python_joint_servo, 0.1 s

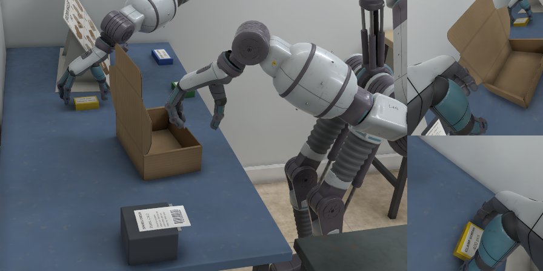R joints 66 38 -70 78 37 -53 46, 828 -213 34, -1 0 -100, 100 4 -1, 99, tips 22 -3 154, 30 118 155, 6 117 155. L joints 28 45 -8 116 54 -80 -2, 615 326 208, -1 0 -100, -88 47 1, 62, tips 21 -17 153, 30 -99 155, 6 -99 154. Torso joints 542. Base. Camera 1014 1542 877, -28 -83 -49, -95 29 6
right.servo_j([1.156, 0.660, -1.223, 1.369, 0.649, -0.918, 0.811])
right.gripper.move(0.099)
right.move_thumb(0.022, -0.003, 0.154)
right.move_index(0.030, 0.118, 0.155)
right.move_middle(0.006, 0.117, 0.155)
left.servo_j([0.484, 0.794, -0.131, 2.019, 0.946, -1.393, -0.030])
left.gripper.move(0.062)
left.move_thumb(0.021, -0.017, 0.153)
left.move_index(0.030, -0.099, 0.155)
left.move_middle(0.006, -0.099, 0.154)
torso.move(0.542)
base.move(0.000, 0.000, 0.000)

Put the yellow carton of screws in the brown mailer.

right.servo_j([1.146, 0.653, -1.226, 1.351, 0.637, -0.897, 0.815])
right.gripper.move(0.093)
right.move_thumb(0.022, 0.000, 0.154)
right.move_index(0.030, 0.115, 0.155)
right.move_middle(0.006, 0.112, 0.154)
left.servo_j([0.482, 0.793, -0.132, 2.018, 0.945, -1.392, -0.031])
left.move_thumb(0.021, -0.016, 0.153)
left.move_index(0.030, -0.100, 0.155)
